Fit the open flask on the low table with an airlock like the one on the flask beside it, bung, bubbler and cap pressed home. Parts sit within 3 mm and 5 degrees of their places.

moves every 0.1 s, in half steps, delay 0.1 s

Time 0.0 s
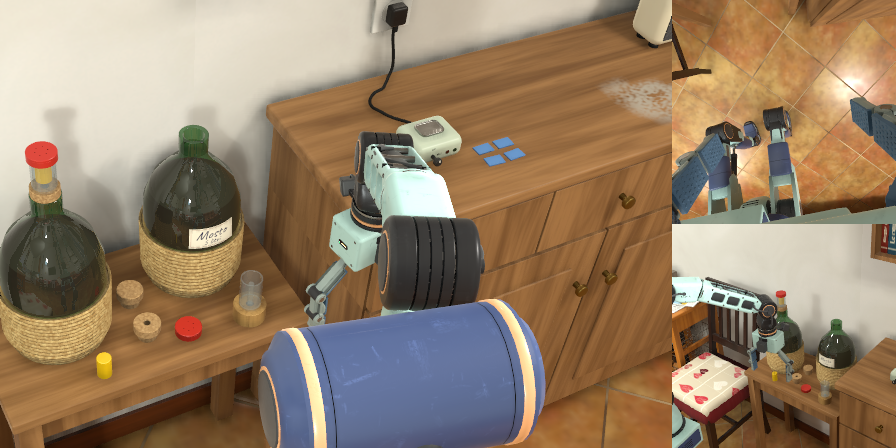C543 R543790517500600500579500561138e546684436

hold
B504498502
B513494507
B525488513
B537482519
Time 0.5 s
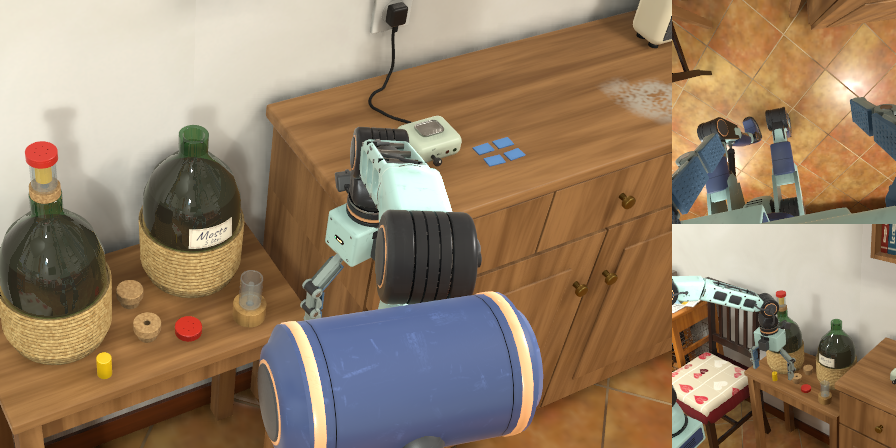C543 R540789520500600500578499562138e545684438

B546478524
B552475528
B554475529
B553475527
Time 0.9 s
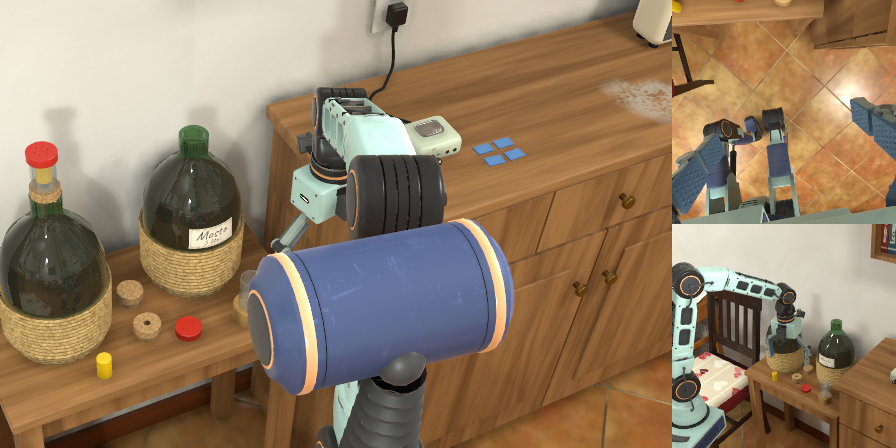C543 R526790541500600500573499568138e538684458

B548478525
B539481521
B529486516
B517492509
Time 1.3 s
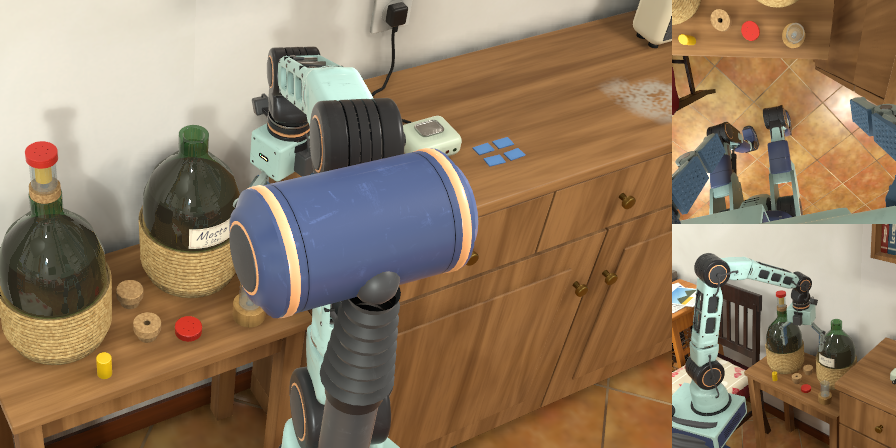C543 R512790561501600500568500573138e529684479

hold
hold
hold
hold
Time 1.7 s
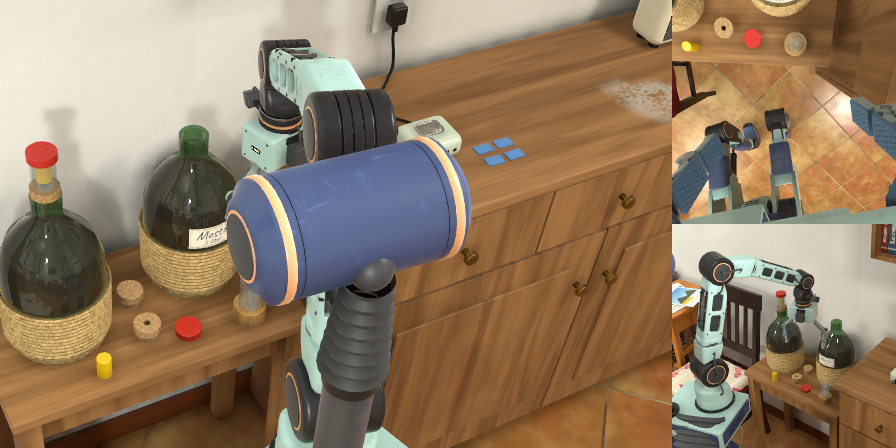C543 R510790563501600500567500574138e526684484

hold
R484522501500500500460
R467544503502498501460
R452564507503494504460
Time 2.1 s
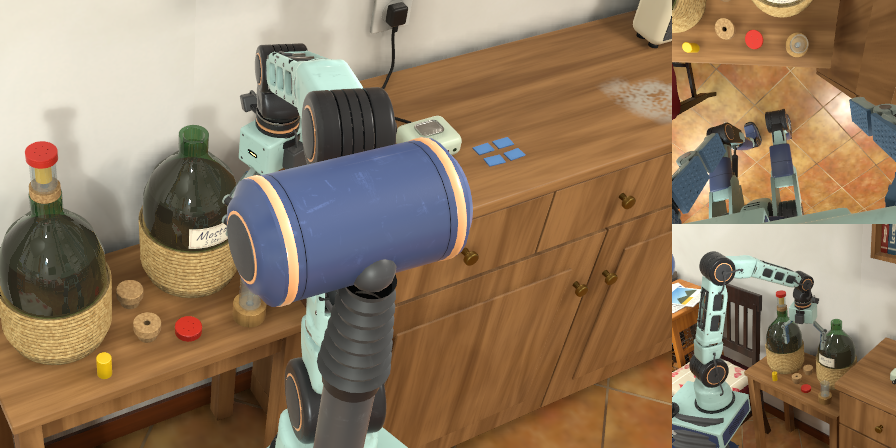C543 R507793563500600500567500574134e526685484

R443574506504492506460
R440580507504492506460
R438582506505492507473
R438580506505492507500
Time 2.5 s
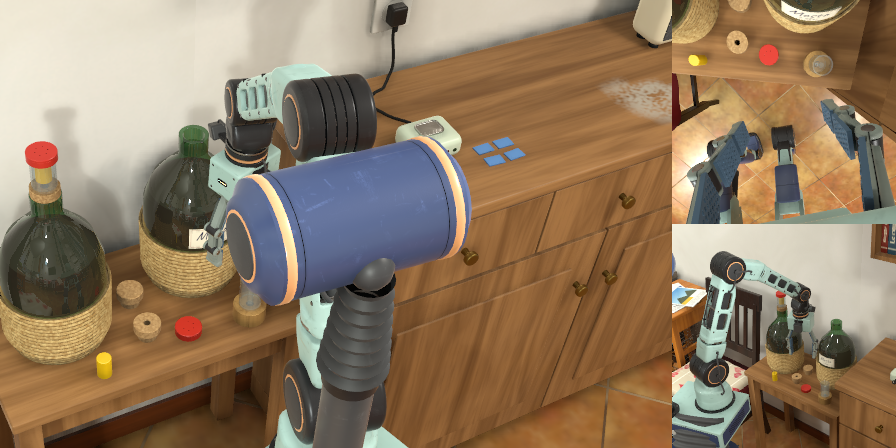C543 R495810565497600502563500578080e521688494

R438580506505492507500
R437578508505492507500
R437580508505492507500
R437578508505492507500
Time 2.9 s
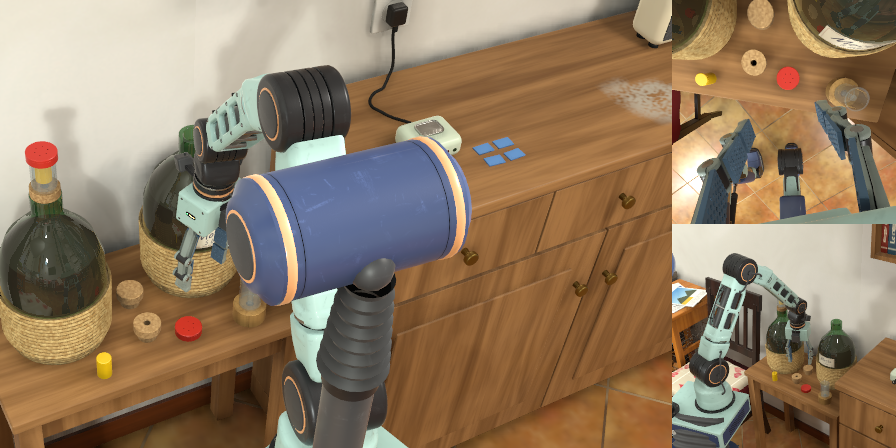C543 R481827567492600505558501581075e514694505

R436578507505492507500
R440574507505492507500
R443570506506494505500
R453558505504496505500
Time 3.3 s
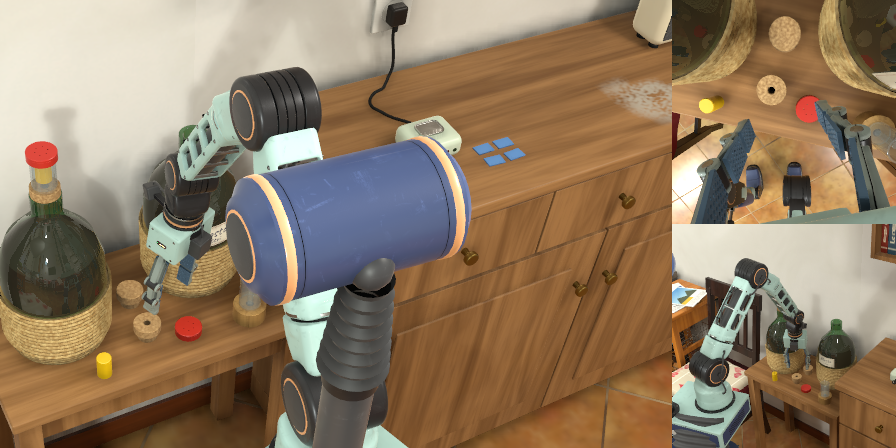C543 R468844568487599507553501585075e506704516

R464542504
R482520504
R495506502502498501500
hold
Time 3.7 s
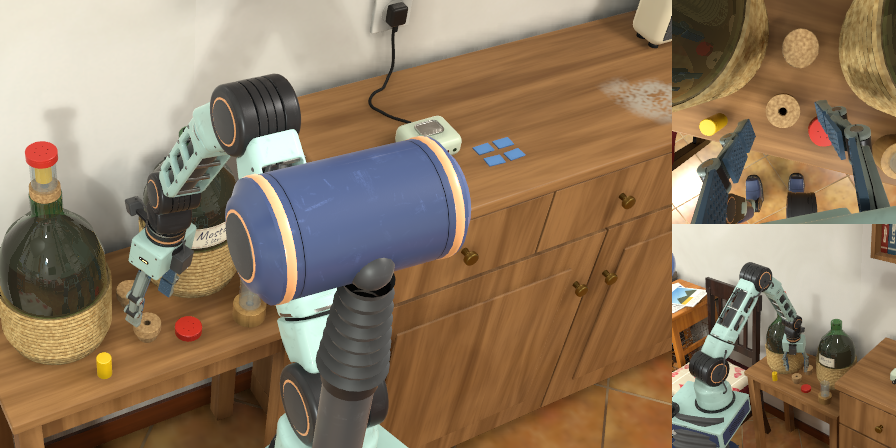C543 R462852569486599509552500585075e500711521

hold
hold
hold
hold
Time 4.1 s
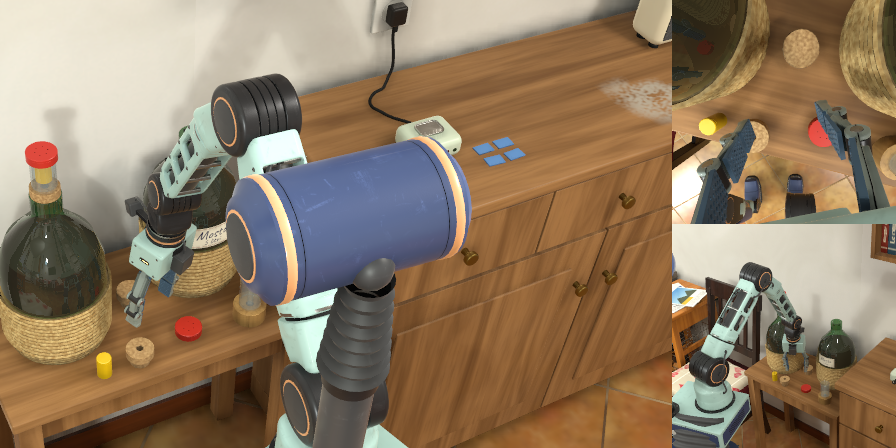C543 R462852569486599509551500586075e501711521

R497502485500490500497
R493508465500478500500
R492514453500472500500
R490518450499470502500
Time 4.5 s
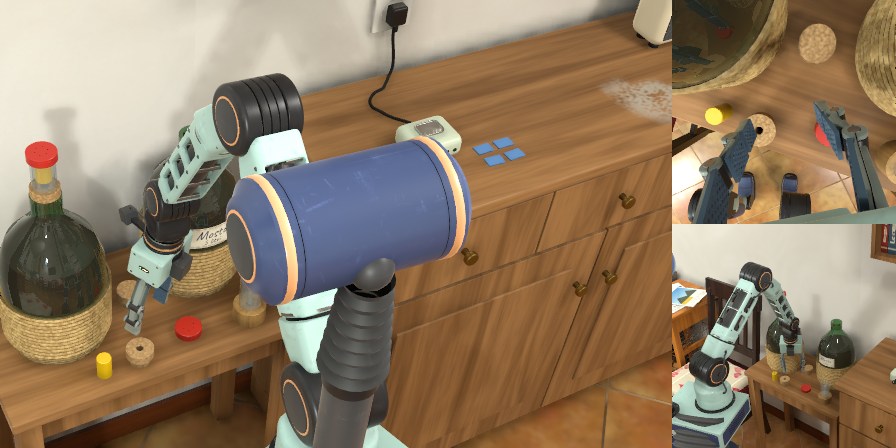C543 R460853564485599507541500591072e501710521

R492522455499472502500
R494528463500476500500
R498532479500486500500
R499530493
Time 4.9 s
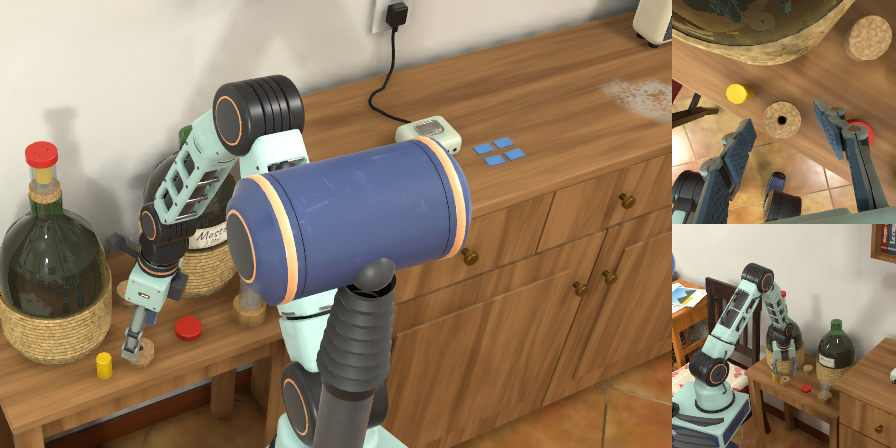C543 R459859555483598504523500597072e501712523

R502526501
R502520501
R502510501
R500504500
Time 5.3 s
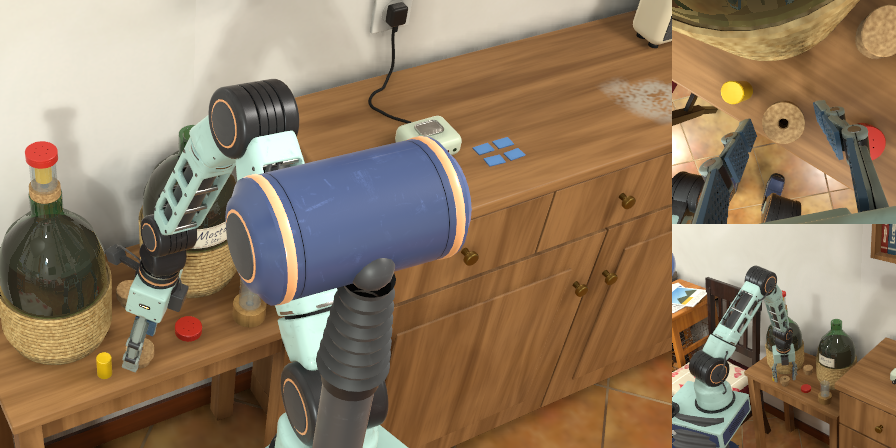C543 R459864555483598504523500597072e500716526

hold
R500500500500500500462
hold
hold
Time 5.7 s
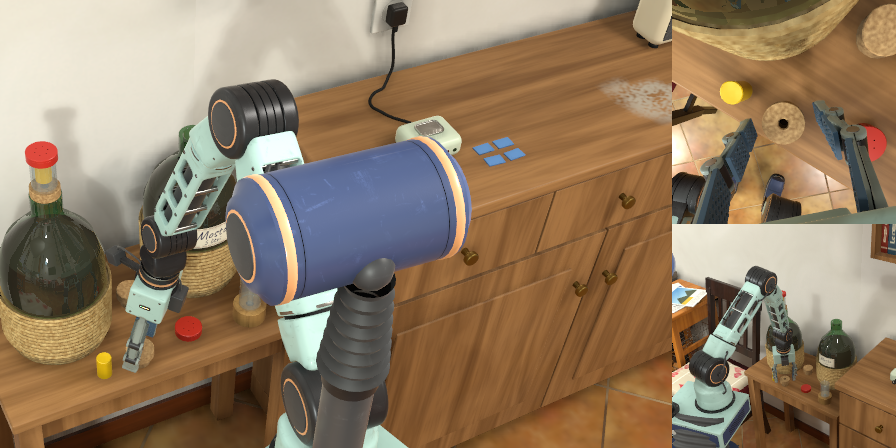C543 R459864555483598504523500597066e500716526

hold
hold
hold
hold
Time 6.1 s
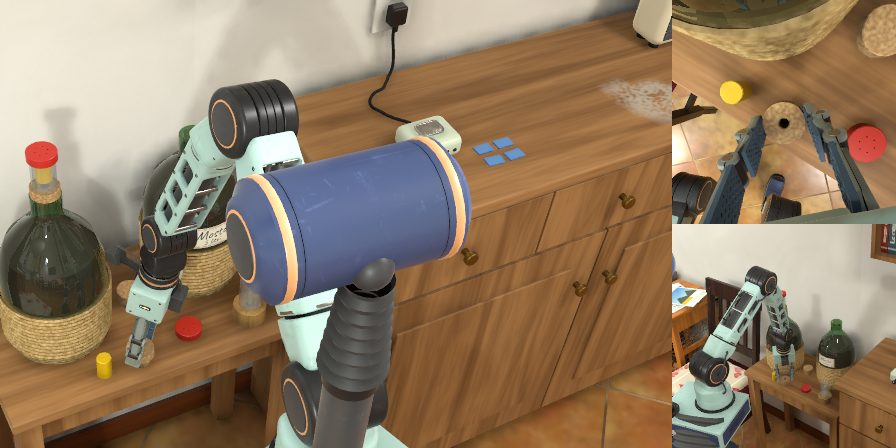C543 R459864555483598504523500597046e500716526

hold
R501476503
R503450508500502500500
R508426524500510500500
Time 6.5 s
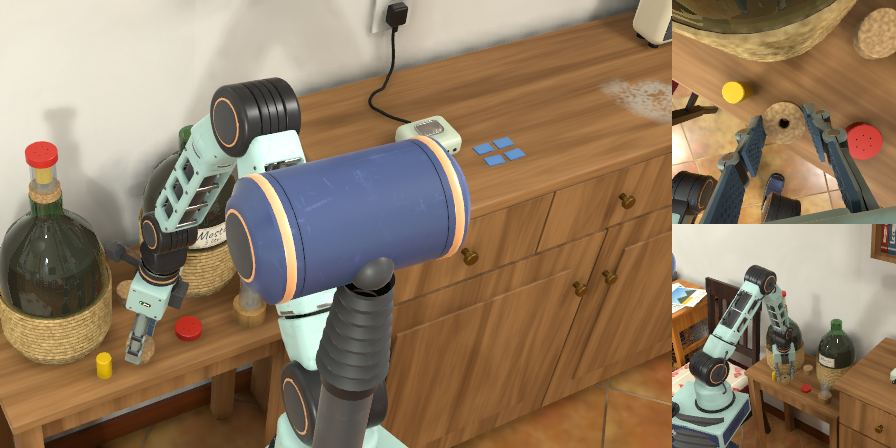C543 R459861556483598504523500597046e500715525

R512414538498516499500
R515408546498518499500
R515406550500520500500
R516408548500520500500
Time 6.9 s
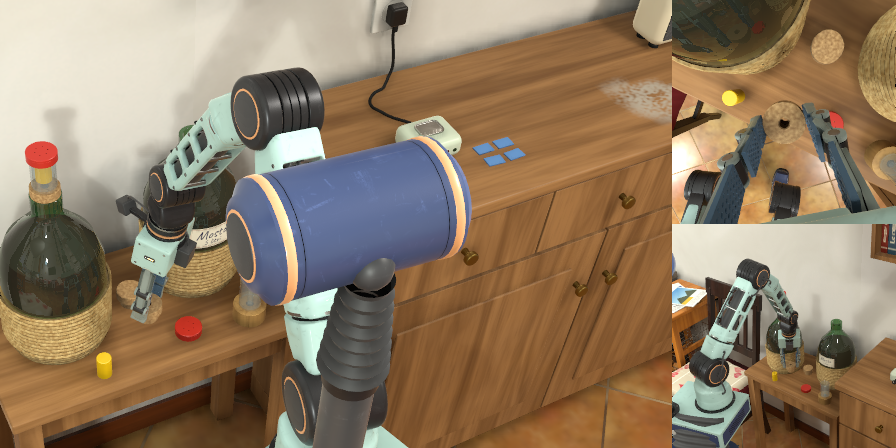C543 R462841564484598506534500594046e507705518

R516408548500520500500
R514408548500520500500
R514406548500520500500
R515406546500520500500
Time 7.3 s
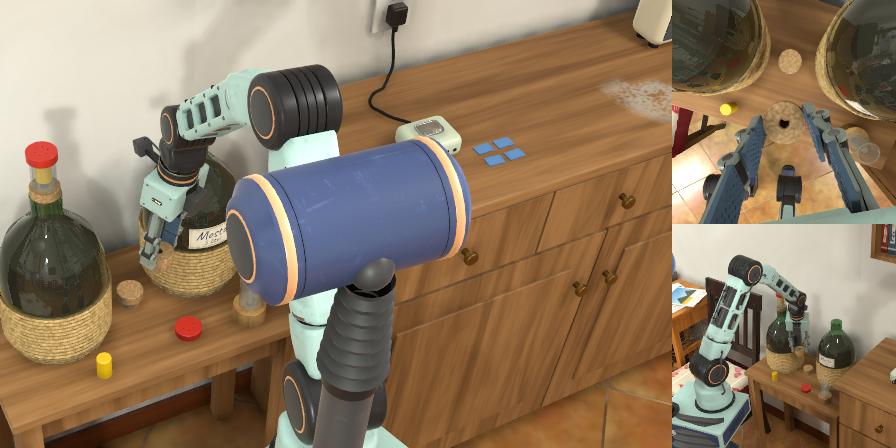C543 R466821574484598508549500587046e512698510

R513406545500520500500
R512408542500518500500
R513406545500518500500
R514406548500520500500
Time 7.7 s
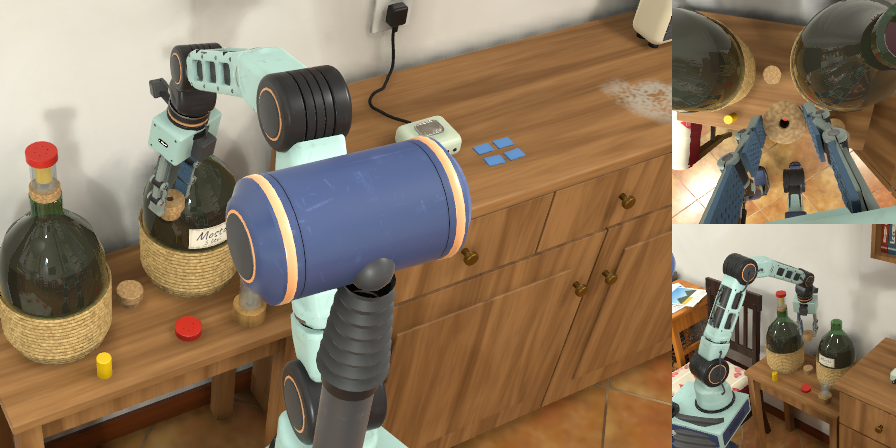C543 R469800584486598511561500579046e514694505

R514414552498520499500
R512424565500520500500
R513440576501518498500
R513464583500516500500
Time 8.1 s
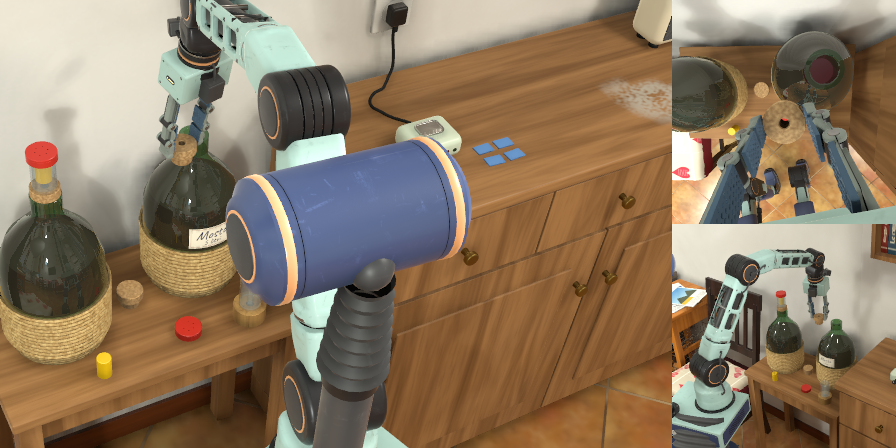C543 R472781597488598512572500569046e514695507

R512488587500516500500
R510506573502512501500
R505512547
R502508526
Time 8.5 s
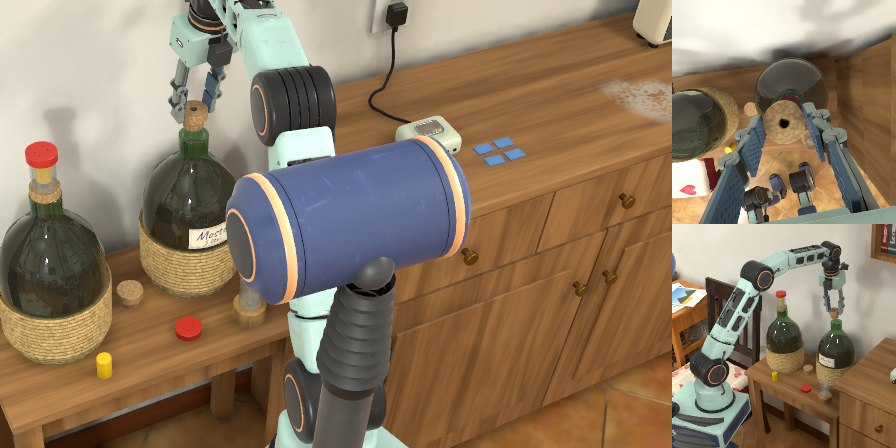C543 R475778613489599513579501562046e512705520

hold
hold
hold
hold
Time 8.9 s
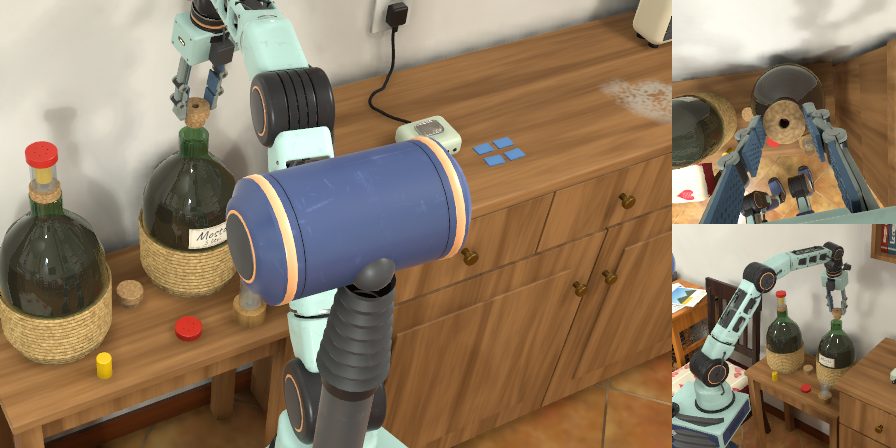C543 R475779615489598514579500562046e511707522

R498508495
R497514492
R498516495
R501516498
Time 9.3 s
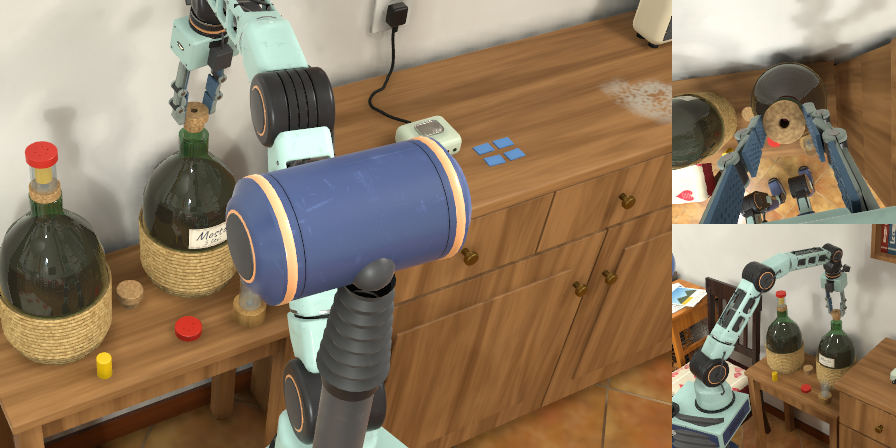C543 R475781614489598514579500562046e511706521

R500520500
R500524500
R500530500
R499530502500500500510
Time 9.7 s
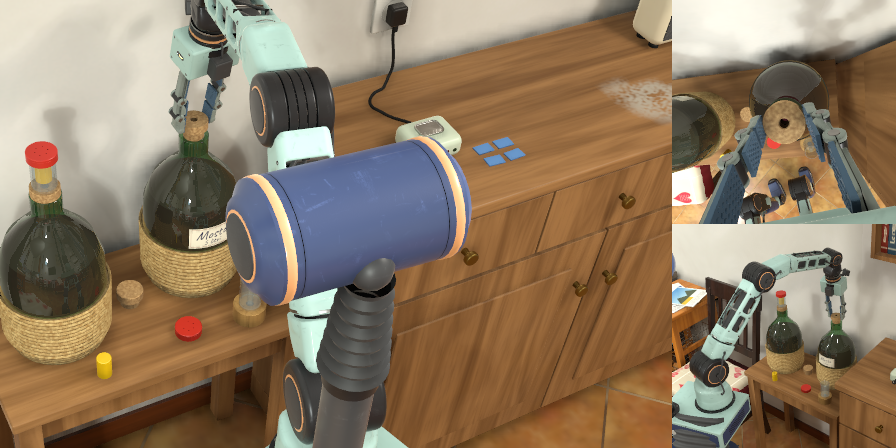C543 R475786614489598514579500562046e511706521

R500518500500500500508
hold
hold
hold
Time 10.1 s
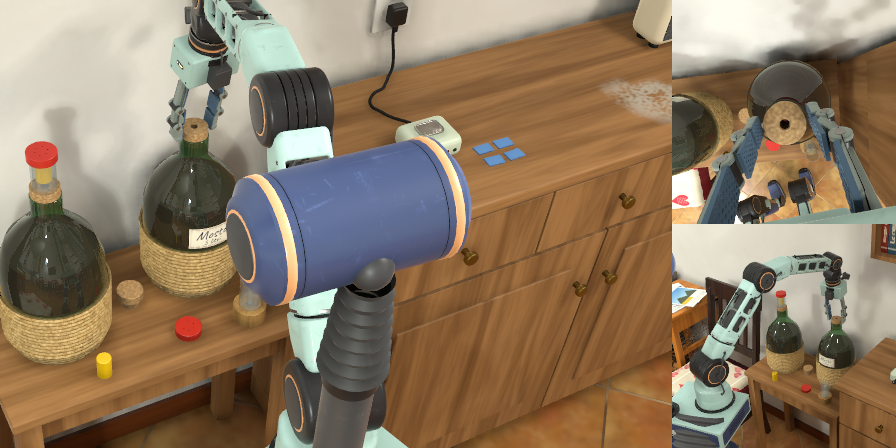C543 R475789614489598514579500562054e511707522

hold
R495484506
R492470512500500500476
R494478508
hold
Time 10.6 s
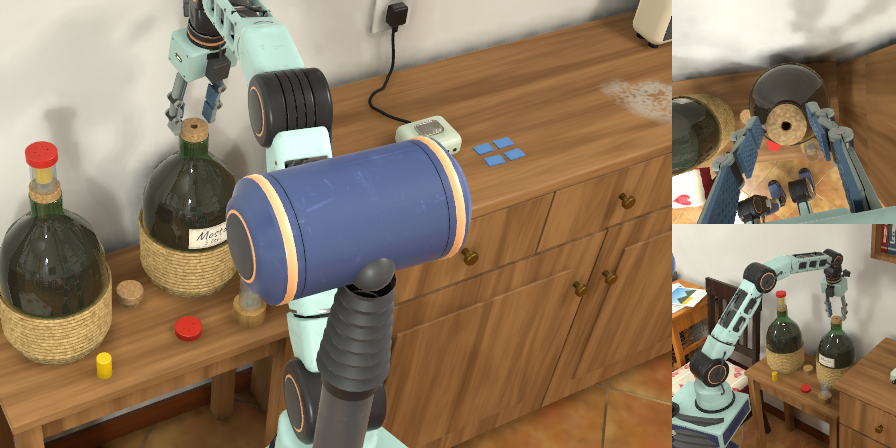C543 R474786615489598514579500562053e511708523

hold
hold
hold
R500502500
R499512502
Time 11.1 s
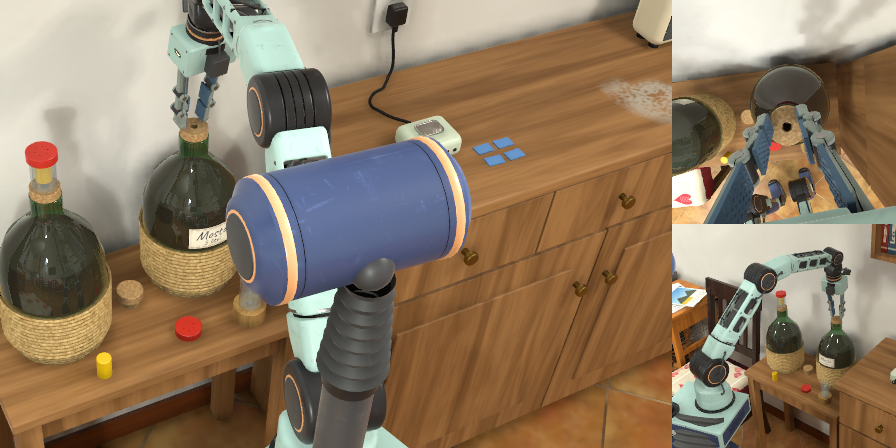C543 R474785615489598514579500562030e510708523

R499524502
R499530502
R499540502
R499542502
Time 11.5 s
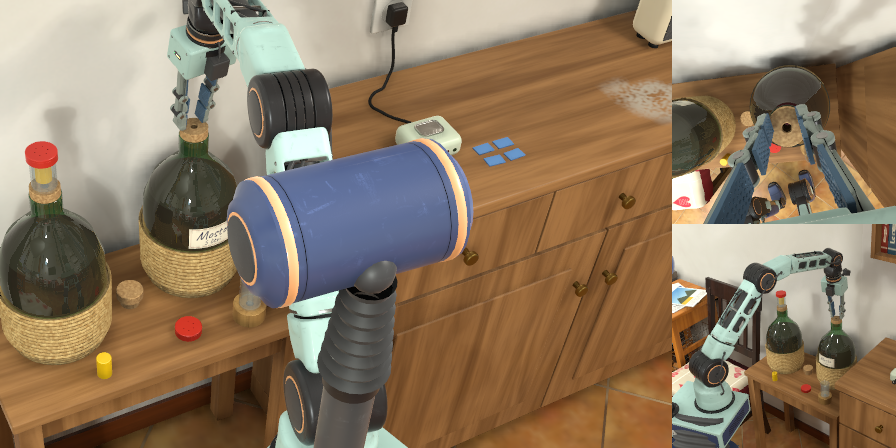C543 R474786616489598515579500562031e510708523

hold
hold
R499514502
R502492496
R514488482498502499500
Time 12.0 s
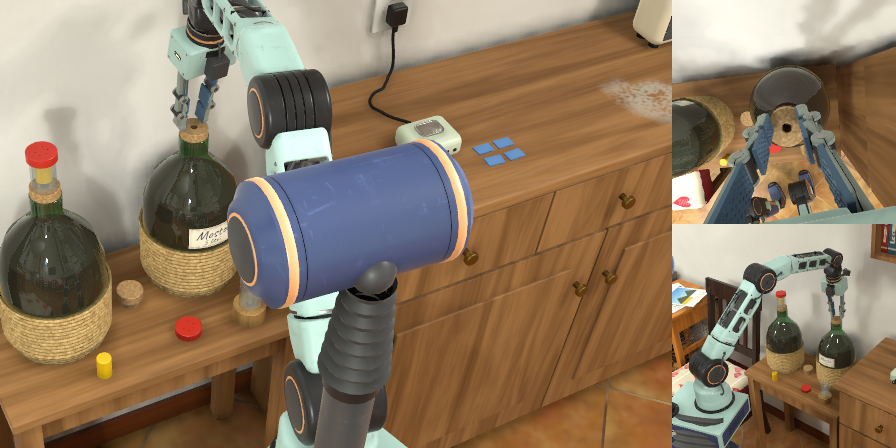C543 R474786616489598514579500562030e510708523

R530490464
R545508447500506500500
R556524434500508500538
R559542434500508500500
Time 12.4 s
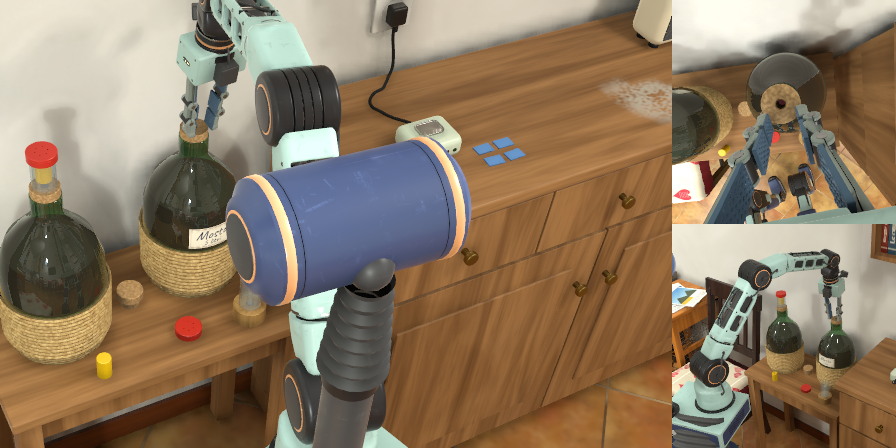C543 R479786608490599514580500560030e514701516

R555556441500508500500
R550572451498510499500
R543582459498510499500
R537588467498508499500
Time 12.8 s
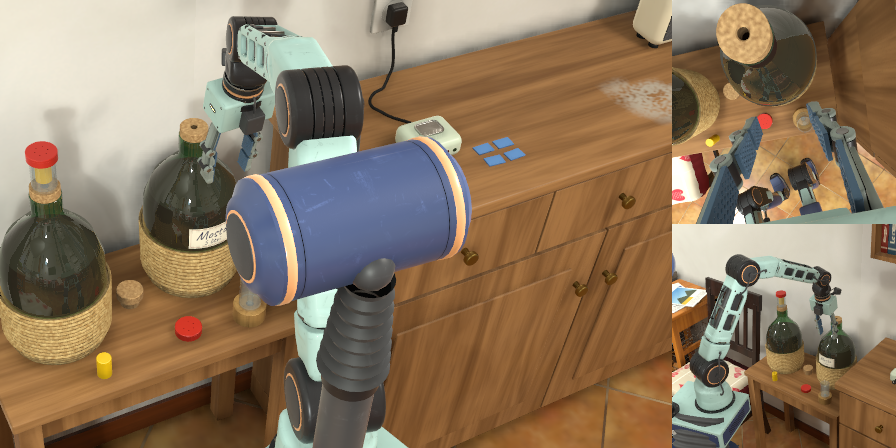C543 R491797595490598515584500554064e519694506

R533590474498508499500
R533594479498510499500
R532594482500510500500
R528588485500508500500
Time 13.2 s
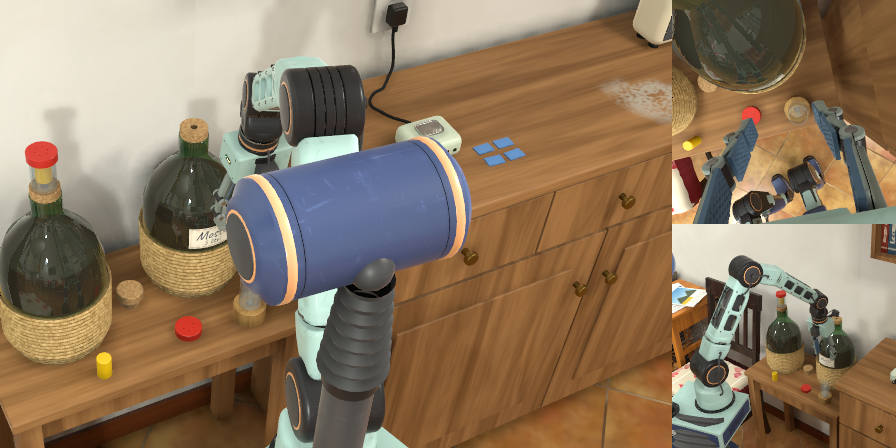C543 R499817589491599515588500548068e520696509

R523580485500506500500
R517560489501504498500
R512536490
R507516495
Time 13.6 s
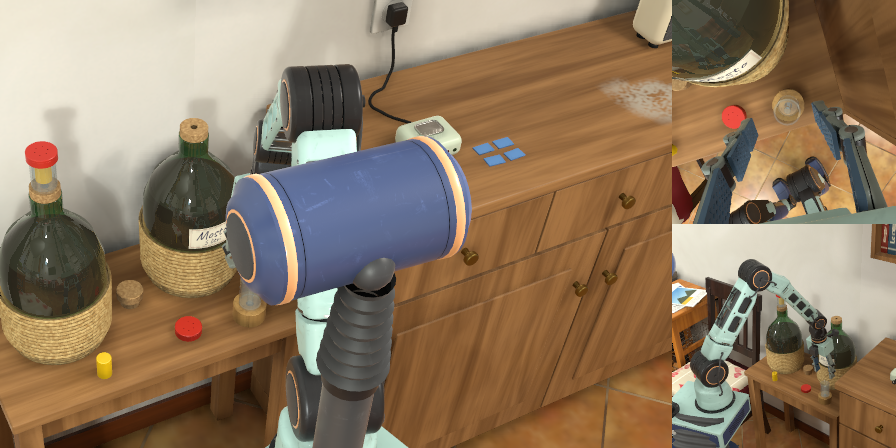C543 R504835585492599515590500544068e520700516

hold
R500500500
hold
R499502502
R497514501
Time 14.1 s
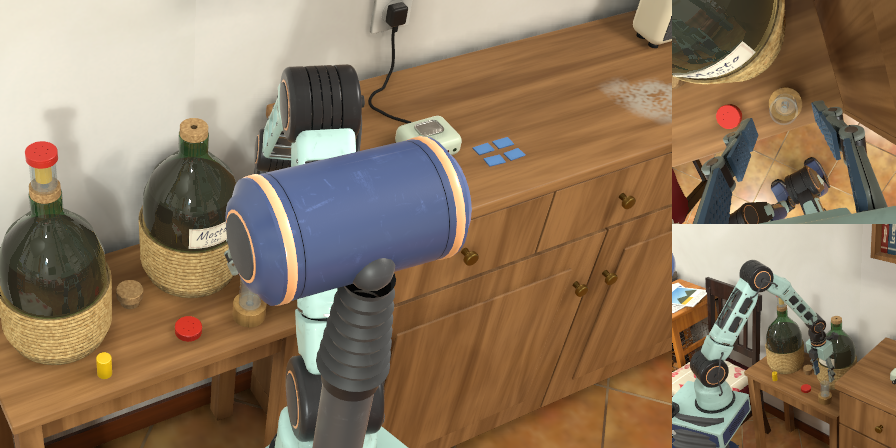C543 R505837585493599515590500544068e520701517

R497530501
R496548503
R497556505500502500500
R496546503
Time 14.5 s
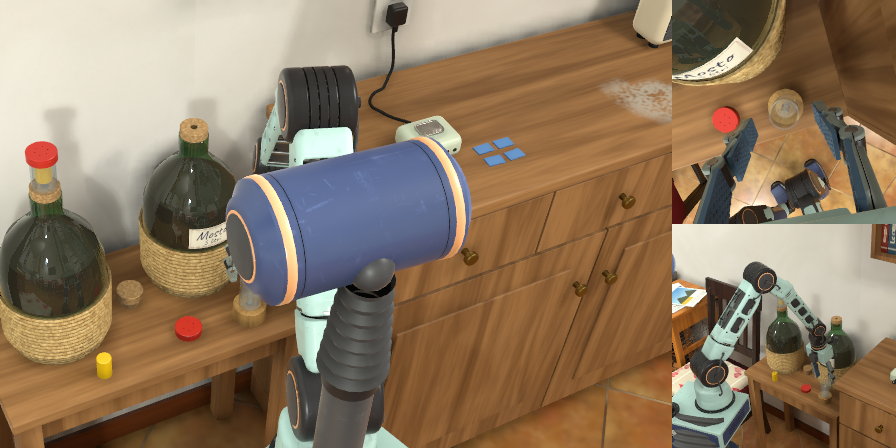C543 R504843585493599515590500544068e519704521

R497532501
R499522502
R499518502
R500510500
